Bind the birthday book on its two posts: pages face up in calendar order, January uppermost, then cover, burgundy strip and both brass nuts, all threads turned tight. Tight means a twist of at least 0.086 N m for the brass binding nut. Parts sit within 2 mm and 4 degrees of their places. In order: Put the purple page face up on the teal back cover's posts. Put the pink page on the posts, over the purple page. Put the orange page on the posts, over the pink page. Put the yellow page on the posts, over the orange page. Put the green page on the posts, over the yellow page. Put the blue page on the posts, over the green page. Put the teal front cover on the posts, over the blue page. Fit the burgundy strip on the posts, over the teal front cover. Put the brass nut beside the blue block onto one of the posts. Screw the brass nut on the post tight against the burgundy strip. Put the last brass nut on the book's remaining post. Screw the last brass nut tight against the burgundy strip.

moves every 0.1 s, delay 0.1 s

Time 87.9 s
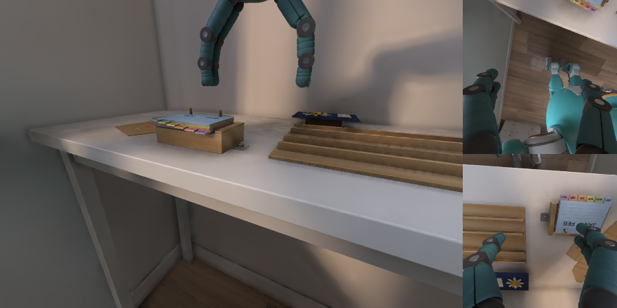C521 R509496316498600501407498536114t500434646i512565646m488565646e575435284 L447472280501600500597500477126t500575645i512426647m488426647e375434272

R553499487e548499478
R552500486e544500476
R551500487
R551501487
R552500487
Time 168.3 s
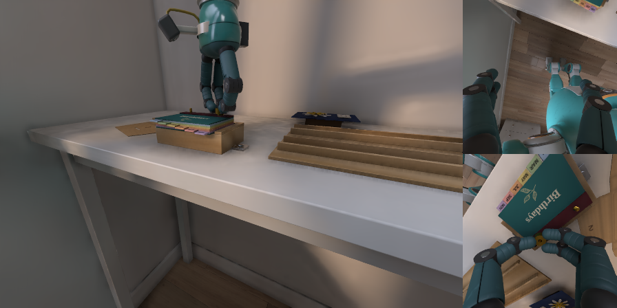C521 R495510326500600500470500596007t500486629i512511631m488510630e560446290 L447472280500600500597500477126t500575645i512426647m488426647e375434272

R498501500500544500500
R498501500500544500500
R498501500500544500500
R498501501500544500500
R498502501500544500500
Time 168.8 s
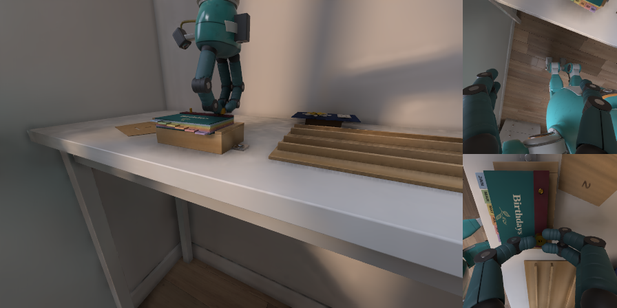C521 R495510326500600500548500588007t500486629i512511631m488510631e560444290 L447472280500600500597500477126t500575645i512426647m488426647e375434272

R498502501500545500500
R500500500500494500500
hold
hold
hold
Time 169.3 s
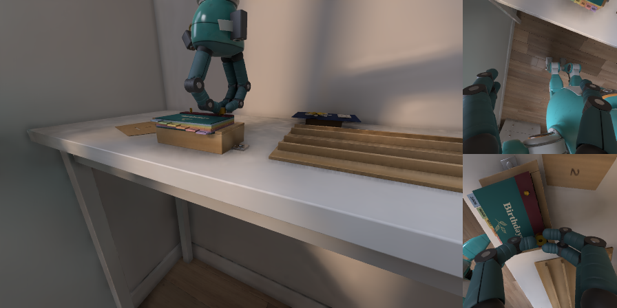C521 R495510326500600500563500577007t500487629i512512631m488510631e560445290 L447472280500600500597500477126t500575645i512426647m488426647e375434272

hold
R498500500t500507496i500493496m500494496e497498500
R497500500t500503499i500497499m500497499e496498500
R497500500500494500500t500499500i500501500m500501500e497500501
R498500500500485500500t500498500i500502500m500502500
R498500501499470500500t500496500i500503500m500503500
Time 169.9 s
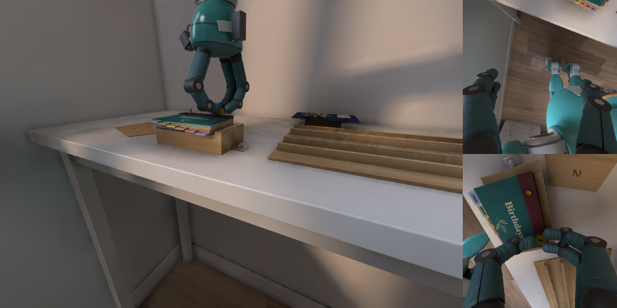C521 R494510326500600500559500581009t500486630i512513632m488511631e559444290 L447472280500600500597500477126t500575645i512426647m488426647e375434272

R499500501499460501500t500495500i500504500m500504500e501504501
R499500500500471501500m500506499
R499500500500488500500t500498500i500502499m500506499
Rm500503499
R500500500500500500500m500501500
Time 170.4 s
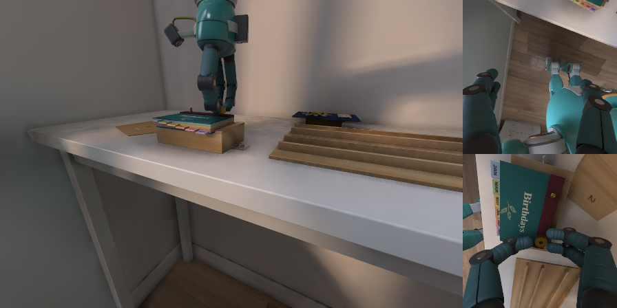C521 R494510326500600499520501598019t500481629i512517631m488518630e559446290 L447471280500600500597500477126t500575645i512426647m488426647e375434272

hold
Rm500499500
Rt500505500i500496500m500496500
R501500500i500495500m500495500
R502500500t500505500i500495500m500495500
Rt500503500i500495500m500495500
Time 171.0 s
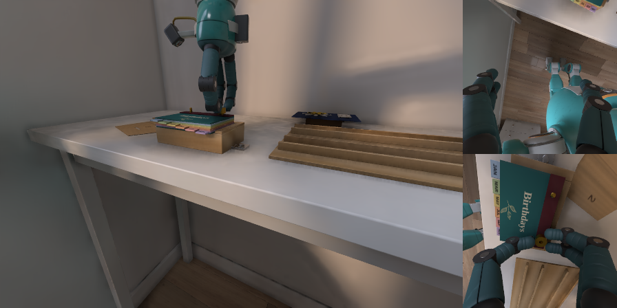C521 R494510326500600500520500598012t500485630i512514631m488515630e559446290 L447472280500600500597500477126t500575645i512426647m488426647e375434272

Rt500498500i500495500m500498500
R500501500i500495500m500501500
R500503500i500495500m500501500
R500504500t500505497i500498498m500496498
R500504500500501500500t500511494i500494495m500491495
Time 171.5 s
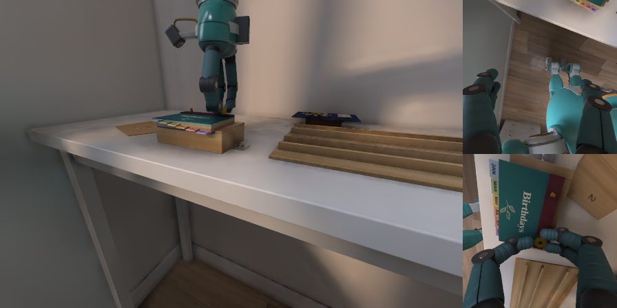C521 R495510326500600500520500598010t500483630i512508631m488514631e560446290 L447472280500600500597500477126t500575645i512426647m488426647e375434272

R500503500500506500500t500510495i500495496m500491496
R501503500500512500500t500510495i500494497
R501503500500515500500t500511494i500494497m500490495
R501503500500516500500t500512493i500493496m500488494
R500503500500516500500t500513492i500492496m500486493
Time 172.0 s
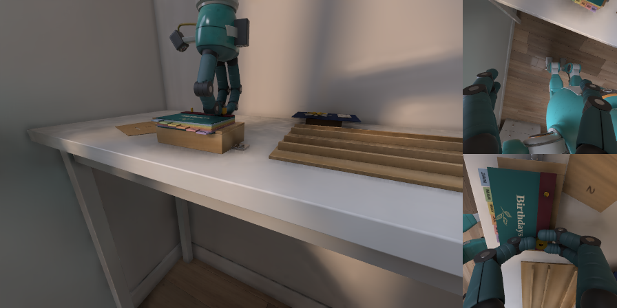C521 R495511326500600500537500593004t500487628i512505628m488512630e560446290 L447472280500600500597500477126t500575645i512426647m488426647e375434272

R500503500500516500500t500515491i500492495m500485492
R501503500500515500500t500515491m500484492
R501503500500515500500t500516490i500492496m500483491
R501502500500516500500
R501503500500516500500
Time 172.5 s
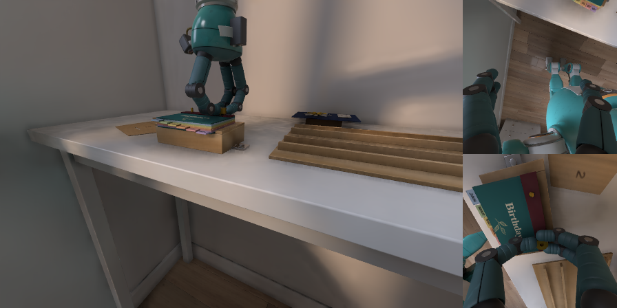C521 R494512326500600500561500579001t500489627i512503627m488512629e560446290 L447472280500600500597500477126t500575645i512426647m488426647e375434272

R501503501500516500500
R501503500499515500500
R501503500499512500500
R501503500500508500500
R501503500500506500500i500494498m500483491
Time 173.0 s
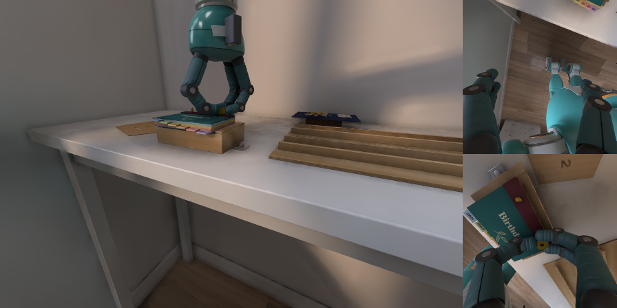C521 R494512326500600500579500562001t500489627i512502627m488512629e559445290 L447472280500600500597500477126t500575645i512426647m488426647e375434272

R501503500500506500500
R501503500500506500500
R501503500500505500500
R501503500500505501500
R501503500500506501500
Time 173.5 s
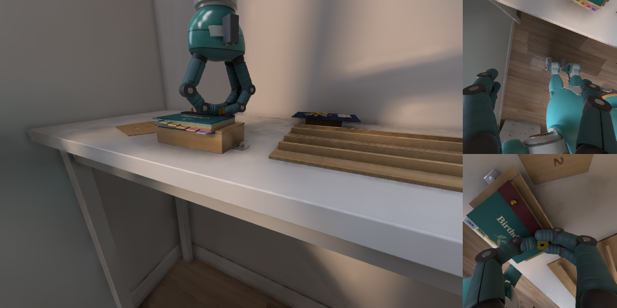C521 R494512326500600500584500554000t500489627i512502628m488512629e559445290 L447472280500600500597500477126t500575645i512426647m488426647e375434272

R501504500499506500500
R501504500499505500500
R501503500500505500500
R501503500500506500500
R501504500500506500500
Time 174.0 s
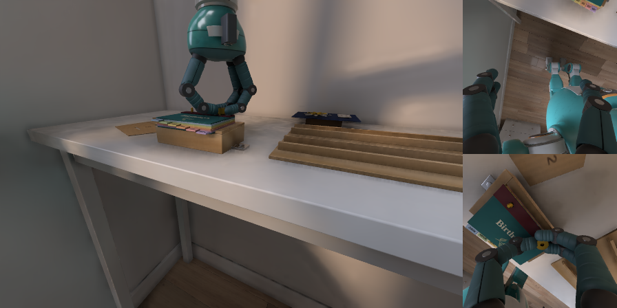C521 R494512326500600500589500546000t500489627i512501628m488512629e559445290 L447472280500600500597500477126t500575645i512426647m488426647e375434272

R501503500500505500500
R501503500500505500500
R501504500499506500500i500496498m500482490
R501504499499506500500
R501503499500506500500
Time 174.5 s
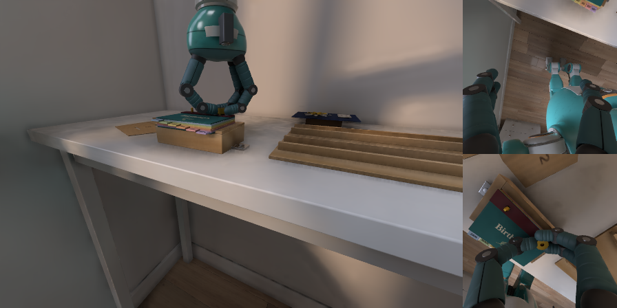C521 R494512326500600500593500537000t500489627i512501628m488512629e559445290 L447472280500600500597500477126t500575645i512426647m488426647e375434272

R501503500500509500500
R501504500500514500500
R501504499500516500500
R501504499500516500500
R501504499500516500500
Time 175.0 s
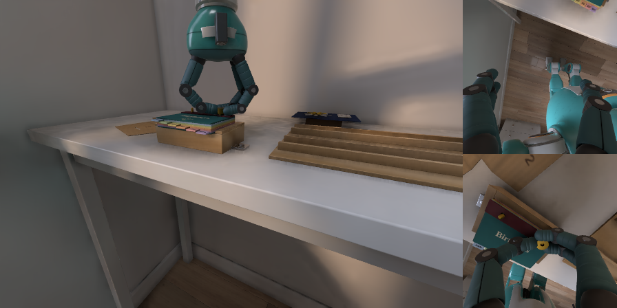C521 R494512327500600500599500516000t500489627i512501628m488512629e559444290 L447472280500600500597500477126t500575645i512426647m488426647e375434272

R501503499500515500500
R500503499499512500500
R500504499499508500500
R500504500500506500500
R500503500500506500500
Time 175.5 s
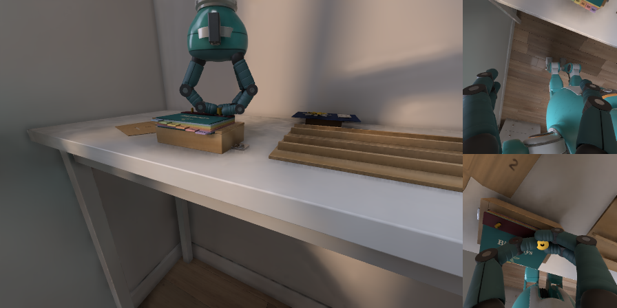C521 R494512326500600499600500496000t500489627i512501628m488512629e558444290 L447472280500600500597500477126t500575645i512426647m488426647e375434272

R500503499500506501500
R500503499500505501500
R500503499500503500500
hold
hold
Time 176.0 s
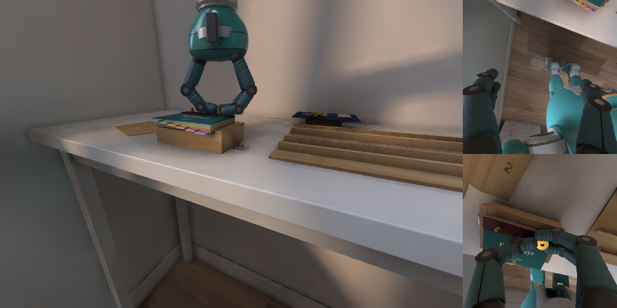C521 R494512326500600500599500488000t500489627i512501628m488512629e559444290 L447472280500600500597500477126t500575645i512426647m488426647e375434272

R500500500i500497499m500481489
hold
hold
hold
R500500500
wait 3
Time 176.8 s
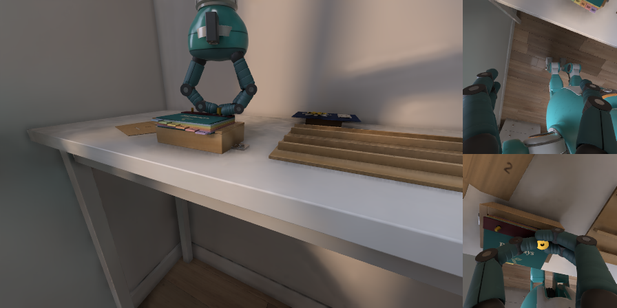C521 R494511326500600500599500488001t500489628i512502629m488512629e559444290 L447472280500600500597500477126t500575645i512426647m488426647e375434272

Rt500511494i500497499m500486492
Rt500503498i500499499m500495498
Rt500499500i500501500m500501500
Rt500498500i500502500m500502500
Rt500497500i500504500m500502500
Rt500496500i500506500m500503500
Rt500492501i500517501m500508500
Ri500520502m500509501
Ri500519502m500508501
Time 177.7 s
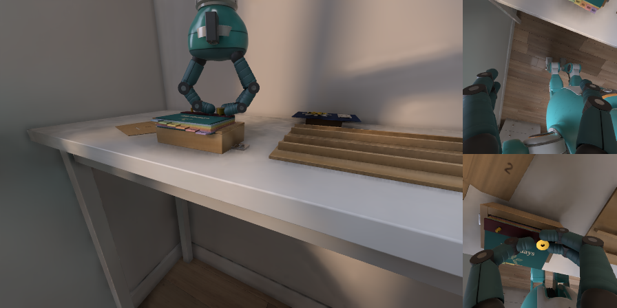C521 R494511327500600499599500488016t500482628i512512628m488519630e559444290 L447472280500600500597500477126t500575645i512426647m488426647e375434272

Rt500496502i500507501m500505501
R500501500500498500500t500501502i500497501m500498501
R501503500500493500500t500502501i500496501m500496501
R501503499500484500500i500496501
R501501499500471500500t500499500i500500499m500501500
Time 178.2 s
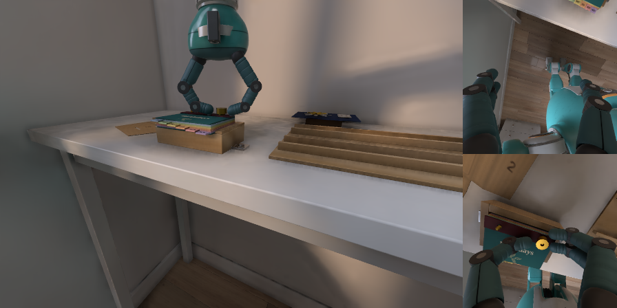C521 R495511326500600500600500495022t500481629i512520631m488521630e559444290 L447472280500600500597500477126t500575645i512426647m488426647e375434272

R501498499500460500500t500503499i500497498m500498499
R501498500500455500500t500508497i500494497m500495498e502504501
R500498500500453500500t500511494i500491496m500491496
R500499500500453500500i500493497
R500500500500457500500t500494503i500503502m500502502e500503501
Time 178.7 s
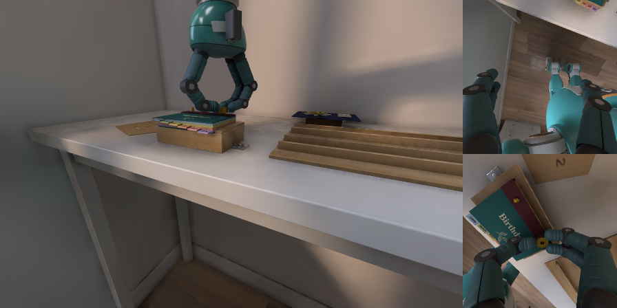C521 R495510326500600500576500565009t500488626i512514628m488515628e560446290 L447471280500600500597500477126t500575645i512426647m488426647e375434272

R500500500500474500500t500492504i500504503m500503503
R500500501500490500500t500491505i500505504m500504504
R500500500t500496502i500502502m500502502
Rt500501500m500501500
R500500500t500506499i500497499m500497499
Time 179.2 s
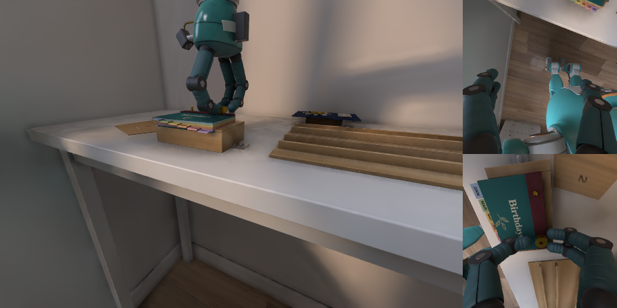C521 R495510326500600500551500586021t500479630i512518631m488518631e560447290 L447471280500600500597500477126t500575645i512426647m488426647e375434272

R501499501t500507499i500494499m500494499
R501497501
Rt500503500i500495500m500495500
R501499500t500498500i500495500m500499500
R501501500i500495500m500500499
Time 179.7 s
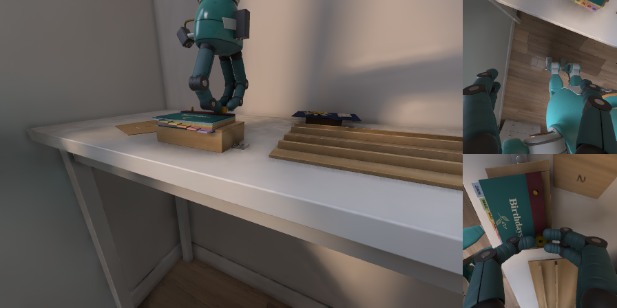C521 R495509326500600500551500586010t500485630i512512631m488513631e560446290 L447471280500600500597500477126t500575645i512426647m488426647e375434273

R500503500t500502498i500499499m500498499
R500504500t500511494i500495496m500492496
R500505500t500514492i500492494m500489494
R500504500500505500500t500512493
R500504500500511500500t500513492i500491495m500487493
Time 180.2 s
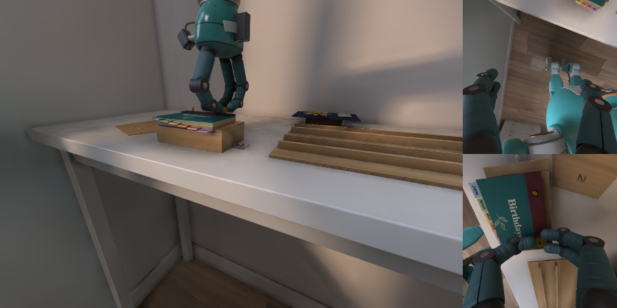C521 R495510326500600500552500586008t500486629i512509629m488513630e561447290 L447471280500600500597500477126t500575645i512426647m488426647e375434273

R500504500500515500500t500515491i500490495m500486493
R500503500499516500500t500516489i500490494m500484491
R500503500499516500500t500517489i500490494m500483491
R501504500500516500500t500518488m500481490
R501504499500516500500i500494498
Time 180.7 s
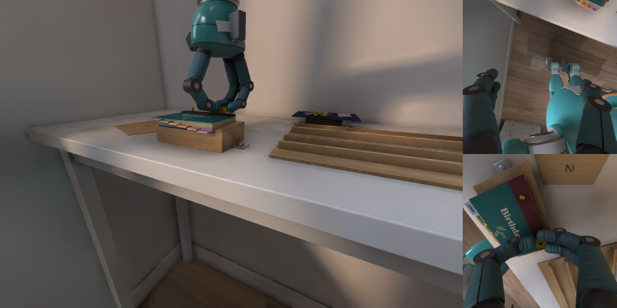C521 R495510327500600500572500569005t500486629i512503626m488514630e560447290 L447471280500600500597500477126t500575645i512426647m488426647e375434273

R501504499500516500500t500518487i500497500m500480489
R501504500500516500500
R502503500500516500500t500518488i500498503m500481489
R502504500500513500500
R502504499500509500500t500518487i500499503m500480487
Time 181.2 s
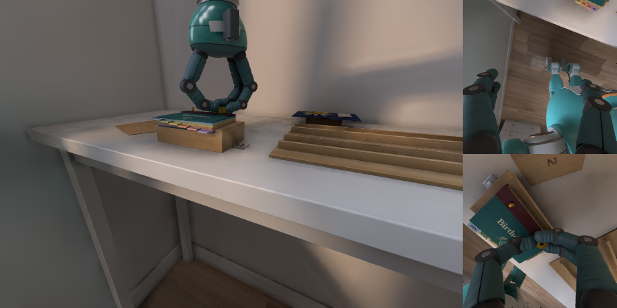C521 R495510327500600500588500547001t500488629i512501625m488512631e560446290 L447471280500600500597500477126t500575645i512426647m488426647e375434273

R502504499500507499500
R502504499499507499500i500501504
R502504499499506500500
R502504499500506500500
R502504499500510500500i500502505m500479485
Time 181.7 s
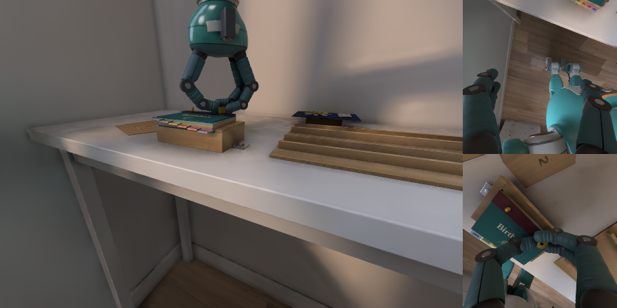C521 R495510327500600500593500537001t500488629i512500625m488513631e560446290 L447471280501600500597500477126t500575645i512426647m488426647e375434272

R502504499500514499500
R502504499499516499500t500518486i500504506m500478485
R502504499499516500500
R502504499500517500500i500506507m500477484
R502504499500517499500
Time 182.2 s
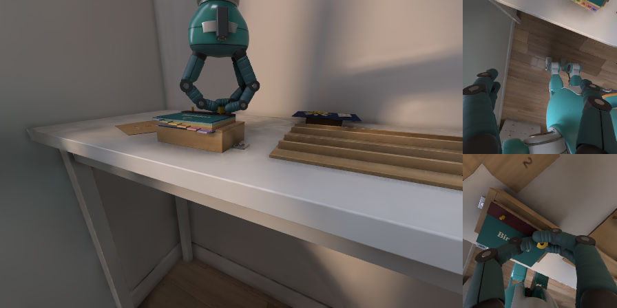C521 R495510327499600500599501514001t500488629i512498625m488514631e560446290 L447471280500600500597500477126t500575645i512426647m488426647e375434273

R502504499500516499500i500508508m500477483
R502504499500516500500t500520485i500507508m500475482
R502503499500511500500
R503504499499505499500i500508509
R503504499499502499500
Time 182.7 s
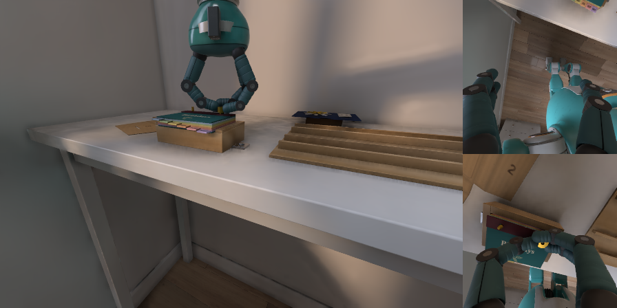C521 R495510327499600501600501490000t500490629i512498625m488513631e560445290 L447471280500600500597500477126t500575645i512426647m488426647e375434272

hold
R500500500500500500500i500509510m500474481
hold
Ri500509510m500476482
hold
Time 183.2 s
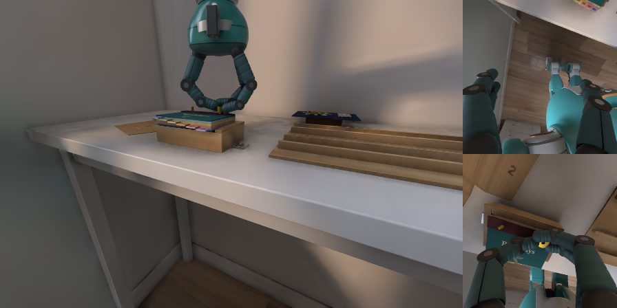C521 R494510327499600501599501490000t500490629i512498626m488514632e560445290 L447471280500600500597500477126t500575645i512426647m488426647e375434272

hold
Rt500510493i500504505m500486491
Rt500499500i500499500m500499500
Rt500498500i500502500m500501500
Rt500497500i500504500m500502500
Rt500497500i500506501m500503500
Rt500493500i500515503m500507499
